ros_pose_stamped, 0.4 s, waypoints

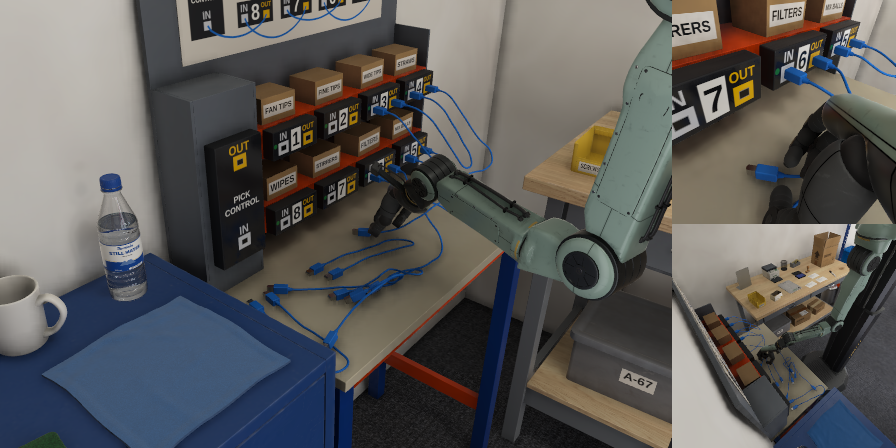R 636 -82 37, 43 26 -87, 51 -86 -1, 12, tips 22 35 128, 23 78 130, 8 53 89, -14 48 80. Base. Camera -176 830 714, 63 -61 -48, -69 -72 2
pose: {position: {x: 0.6358, y: -0.0823, z: 0.0369}, orientation: {x: -0.932, y: -0.256, z: -0.248, w: 0.071}}
gripper: {position: 0.0117}
thumb: {thumb_x: 0.0221, thumb_y: 0.0347, thumb_z: 0.1284}
index: {index_x: 0.0234, index_y: 0.0784, index_z: 0.1302}
middle: {middle_x: 0.0077, middle_y: 0.0527, middle_z: 0.0895}
ring: {ring_x: -0.0136, ring_y: 0.0483, ring_z: 0.0795}
base: {forward: 0.0000, left: 0.0000, turn_left: 0.000}

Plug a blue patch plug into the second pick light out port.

pose: {position: {x: 0.6668, y: -0.0897, z: 0.0017}, orientation: {x: -0.922, y: -0.289, z: -0.245, w: 0.080}}
gripper: {position: 0.0119}
thumb: {thumb_x: 0.0216, thumb_y: 0.0347, thumb_z: 0.1283}
index: {index_x: 0.0233, index_y: 0.0783, index_z: 0.1301}
middle: {middle_x: 0.0078, middle_y: 0.0527, middle_z: 0.0888}
ring: {ring_x: -0.0136, ring_y: 0.0483, ring_z: 0.0798}
